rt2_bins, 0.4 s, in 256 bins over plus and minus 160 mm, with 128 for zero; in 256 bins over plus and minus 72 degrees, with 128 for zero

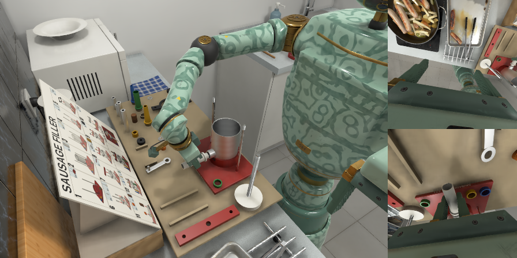R 489 -127 112, -34 -1 -94, 3 -100 0, 21. L 477 324 412, 0 0 -100, 0 -100 0, 110. Base. Camera 741 336 730, -35 -65 -67, -88 48 -1

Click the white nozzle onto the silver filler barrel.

0 123 128 128 128 128 128 254 128 128 128 128 128 128 0 128 128 128
